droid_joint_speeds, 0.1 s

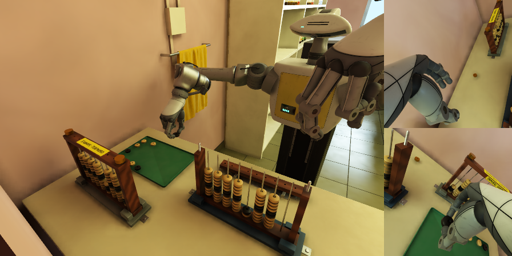R joints 60 78 -47 129 65 -75 57, 609 -282 170, 0 0 -100, 99 16 0, 10, tips 17 32 122, 18 69 123, 7 48 70, -11 45 62. L joints 97 58 -47 84 91 -91 21, 702 210 433, 0 0 -100, -87 50 0, 54, tips 13 -16 134, 26 -86 135, 6 -86 135, -11 -44 71. Torso joints 593. Base. Camera 1015 250 577, -59 -64 -49, -71 70 -6

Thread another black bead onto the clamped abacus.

[0.45, -0.44, -0.06, 0.08, 0.05, -0.51, 0.40, 1.00, 0.000, 0.000, 0.000, 0.000, 0.000, 0.000, 0.000, 0.000, 0.000, 0.000, 0.000, 0.000, 0.00, 0.00, 0.00, 0.00, 0.00, 0.00, 0.00, 0.48, 0.000, 0.000, 0.000, 0.000, 0.000, 0.000, 0.000, 0.000, 0.000, 0.000, 0.000, 0.000, 0.001, 0.000, 0.000, 0.00]
